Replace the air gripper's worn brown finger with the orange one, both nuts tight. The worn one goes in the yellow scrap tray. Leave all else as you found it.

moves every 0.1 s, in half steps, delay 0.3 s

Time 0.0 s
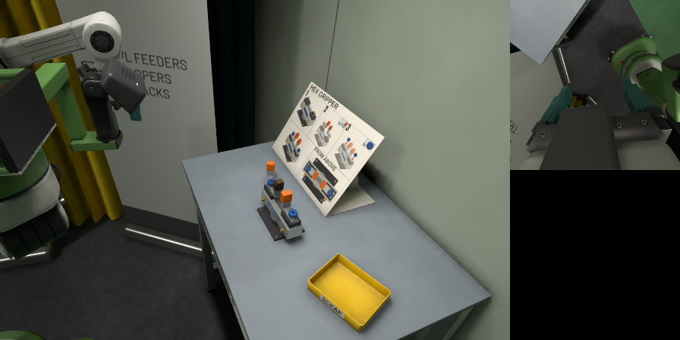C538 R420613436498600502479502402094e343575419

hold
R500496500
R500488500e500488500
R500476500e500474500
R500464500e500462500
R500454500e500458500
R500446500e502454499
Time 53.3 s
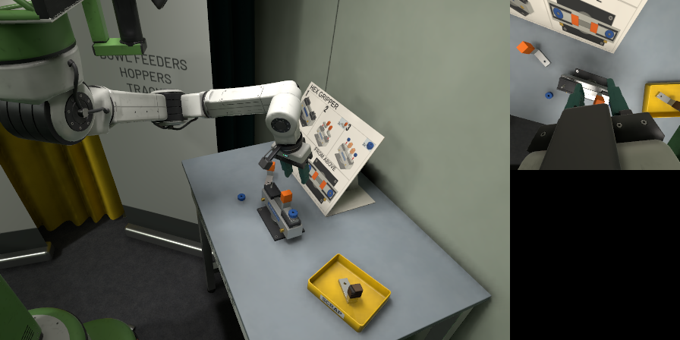C538 R532651440522595520581494442044e442606456

R467540593501474504500
R470544588501474504500
R470546588501474504500e484506501
R472542581503476503500e488502501
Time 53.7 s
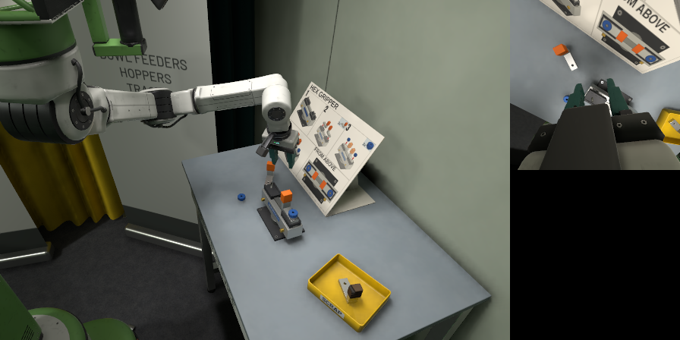C538 R524657462513596524592497461044e434608458

R475536570502480501500e492502500
R483524547502486501500e495504497
R490514530501492502500
R496506514500496500500
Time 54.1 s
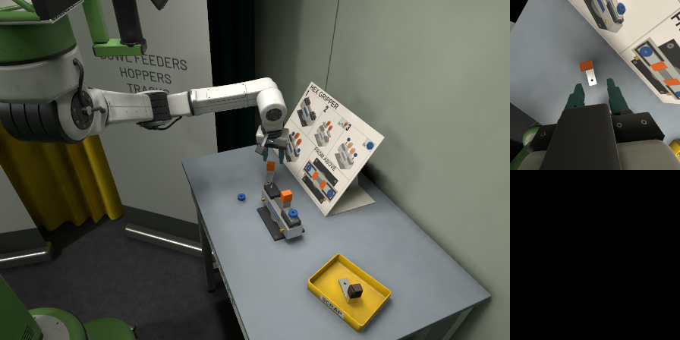C538 R519667479507596526597499477044e432609458

hold
hold
hold
hold
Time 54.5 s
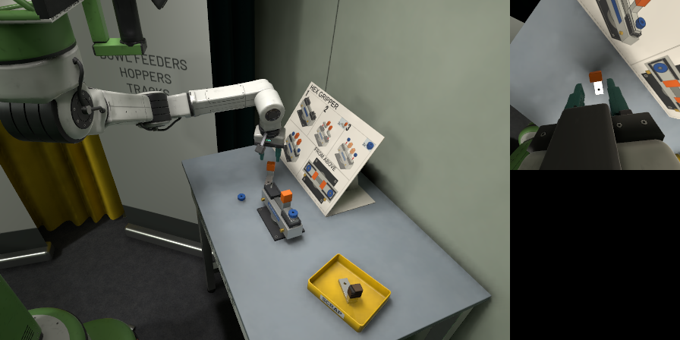C538 R517668484505596527598500481044e431609457

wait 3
R501506502
R503512503
R504522505
R502532508
R503538512
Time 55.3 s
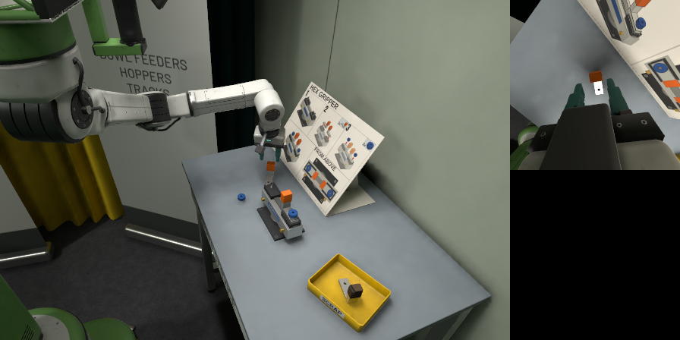C538 R517669484505596527598500481044e432610457

R503540512
R503534510502502499500
R502526508
R502516506
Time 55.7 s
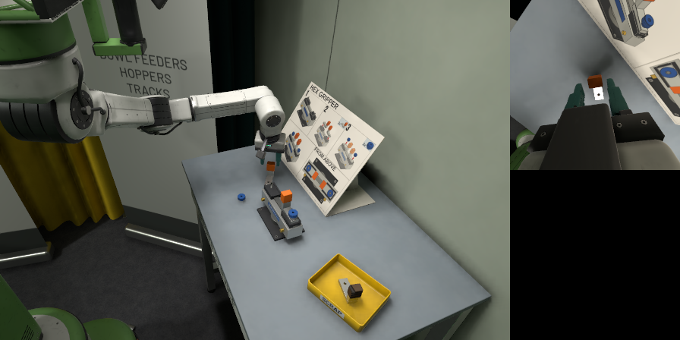C538 R518676486505596527598500481044e434613455

R501508502
hold
R500500500
hold
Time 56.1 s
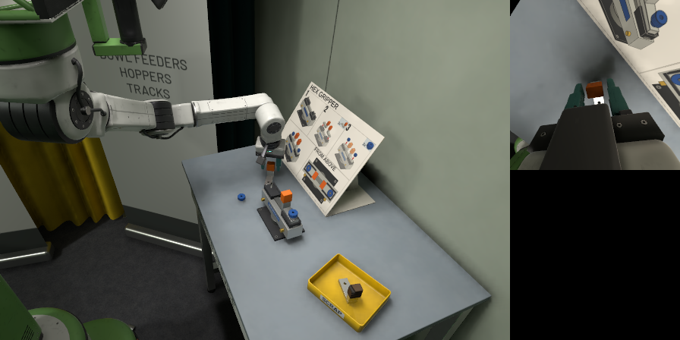C538 R519682487505596527598500480044e435614454

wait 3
R498500501500500500460
R498500501500500500460
R500500500500500500460
R500498500
R500498500500500500460
